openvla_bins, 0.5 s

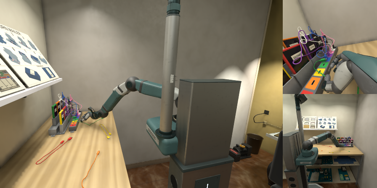R -499 214 1136, -85 52 -9, -25 -23 94, 14, tips 17 27 107, 17 68 108, 6 44 75. Base. Camera 501, 3 -98 -20

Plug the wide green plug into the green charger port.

130 131 125 128 127 128 37 128 128 128 128 128 128 128 128 128 128 128 128
